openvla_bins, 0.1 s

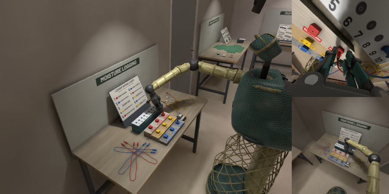R 135 112 1789, 43 79 43, 10 -52 85, 27. Base. Camera 1166, -5 -85 -52

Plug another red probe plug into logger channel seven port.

127 110 128 127 139 128 61 128 128 128
